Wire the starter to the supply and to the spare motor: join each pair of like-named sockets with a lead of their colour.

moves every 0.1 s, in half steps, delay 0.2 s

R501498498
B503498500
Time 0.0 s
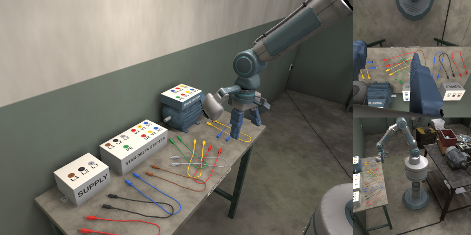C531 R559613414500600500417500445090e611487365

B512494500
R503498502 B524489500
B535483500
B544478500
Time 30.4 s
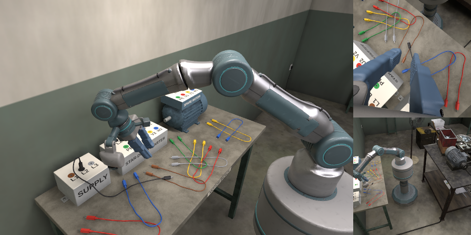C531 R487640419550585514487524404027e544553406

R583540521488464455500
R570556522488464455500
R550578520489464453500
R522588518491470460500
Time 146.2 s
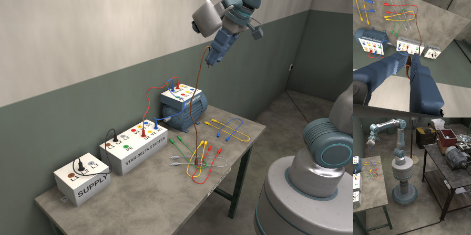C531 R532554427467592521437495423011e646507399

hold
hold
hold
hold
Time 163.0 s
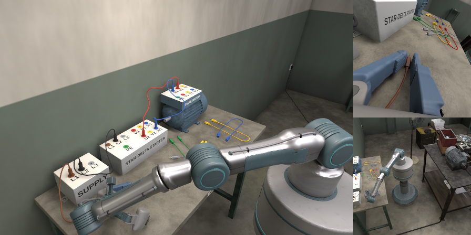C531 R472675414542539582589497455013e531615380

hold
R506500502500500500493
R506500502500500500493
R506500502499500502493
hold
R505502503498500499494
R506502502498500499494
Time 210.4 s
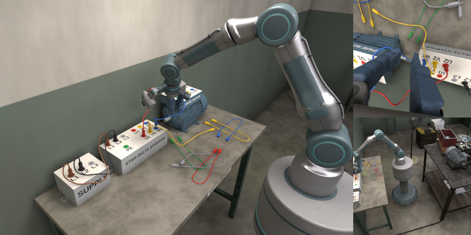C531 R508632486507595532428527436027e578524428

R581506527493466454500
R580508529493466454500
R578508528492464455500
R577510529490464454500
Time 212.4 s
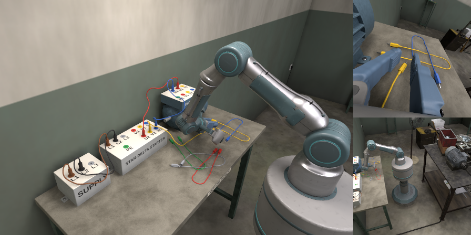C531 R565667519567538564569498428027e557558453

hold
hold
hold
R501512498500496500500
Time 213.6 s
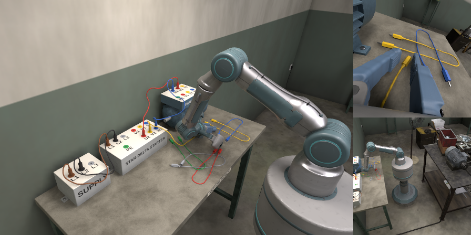C531 R564675520565540564571496430027e555563455

hold
hold
hold
R504500501506500502473
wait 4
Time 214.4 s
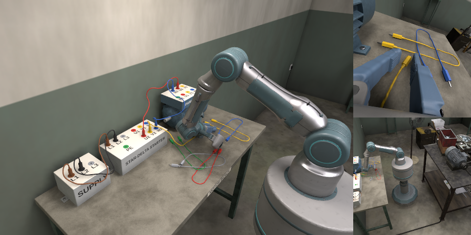C531 R564675520565541564571497430022e555563455

hold
hold
hold
hold
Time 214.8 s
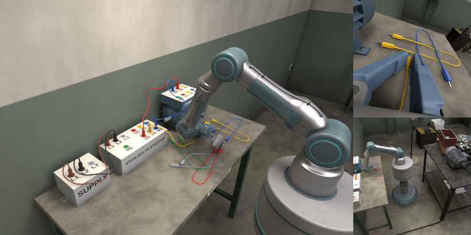C531 R564675520565540564571497430011e555563455

hold
R504498501
R508474496
R510444490503502502500
R511412481500510517500
R512394479498522530500
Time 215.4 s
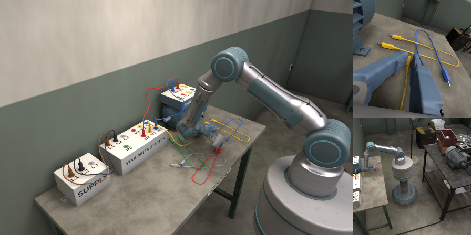C531 R564673520565539565571498430011e556562454

R510390482496530541500
R504396488495532545500
R497404493495534545500
R491410499495534545500
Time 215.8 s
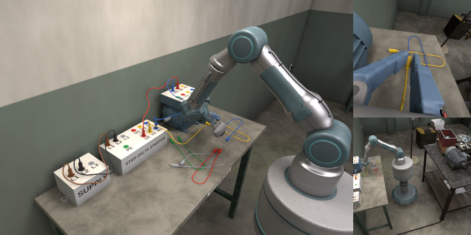C531 R566653516564553556561511421011e568541447

R485416504495532545500
R482420509495532545500
R474426516497532547500
R467430523497532547500
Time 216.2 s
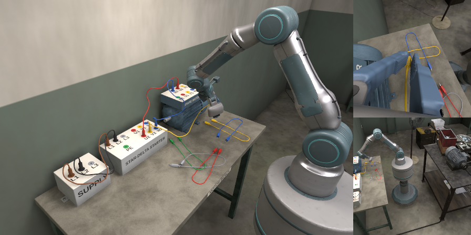C531 R564634515554574540534524409011e585525441

R461436529497532547500
R454442534497532547500
R450448541497532547500
R445454544497530547500
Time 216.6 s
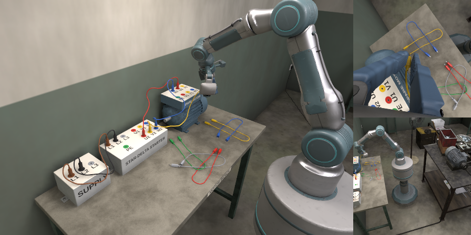C531 R557619520533590527501528404011e594520440

R441462549497530547500
R438470554497532547500
R431478561497532547500
R424488567497532547500
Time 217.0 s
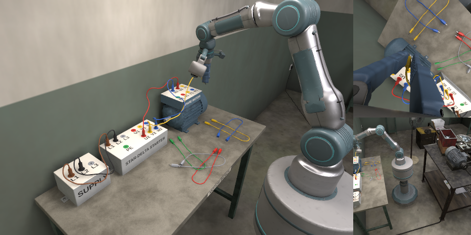C531 R545610529506598520470521407011e597521444

R421508572497530547500
R422526570499528543500
R443544553501520530500
R468554529501510516500
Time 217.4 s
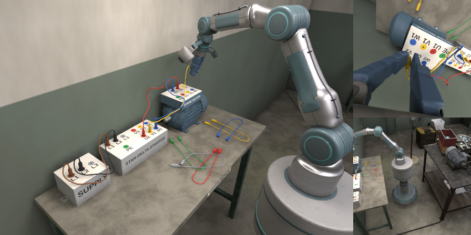C531 R529607544478596518445503417011e595528454

R486546510
R497530500
R502512497
R502504497500500500500
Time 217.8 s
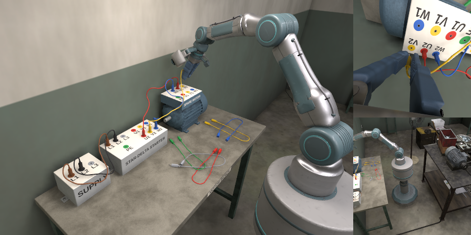C531 R520617552466592521437495422011e592534461

hold
hold
hold
hold
hold
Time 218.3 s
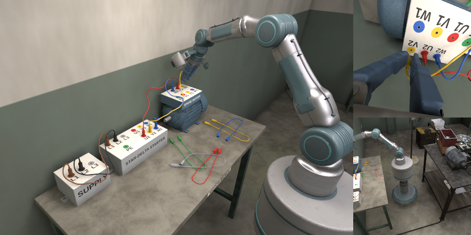C531 R520619552466592521437495422011e592534461

R501498496
hold
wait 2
R499504494499500504500
R497510493501500506500
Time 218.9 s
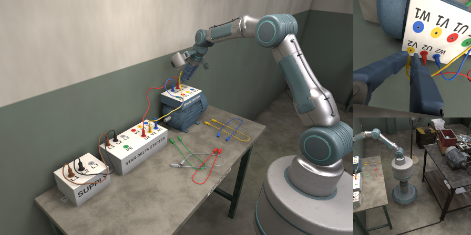C531 R520619552466592521437495422011e592534461

R499512494
R501510496500500503500
R502508497
R501508498
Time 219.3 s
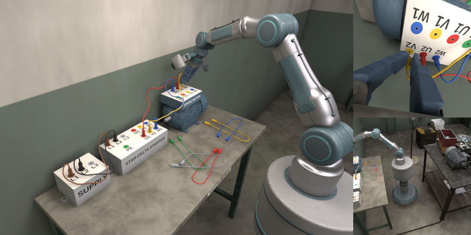C531 R519622551464591522437494422011e592534461

R501508498
R501510498
R502512497
R502516497
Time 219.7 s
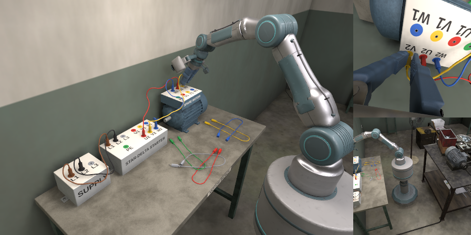C531 R519624551463590522437493422011e592534461

R502520497498500499500
R501522498
R502528497
R503534495
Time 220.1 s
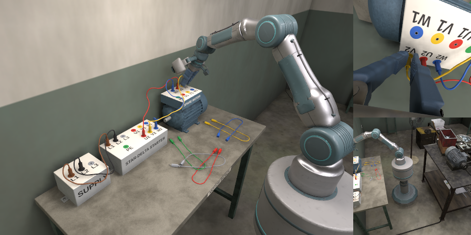C531 R520626551463590522437493422011e592535462

R503532495
R502526497
R501516496
R500506497
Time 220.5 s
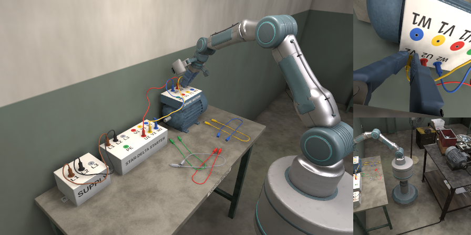C531 R520627551462590522437493422010e592535462

R500500497
R500496497
hold
hold
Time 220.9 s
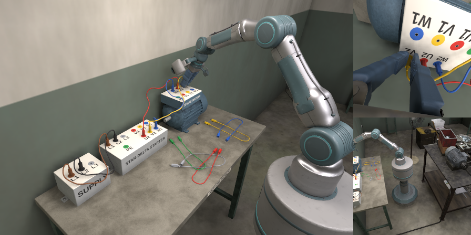C531 R520627551464591521437493422010e591536462

R500496497500500500510
R500496497500500500508
hold
hold
hold
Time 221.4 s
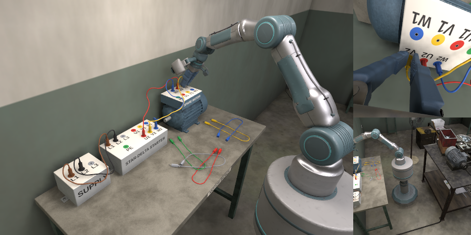C531 R519627551464591521437493422016e591536462

hold
R502494497
R503490495
R505480493
R507466493
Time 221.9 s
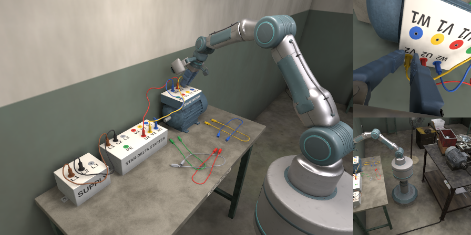C531 R519627551464591521437493422018e591535462

R510450492
R514436490
R515432481
R512438469497504500500
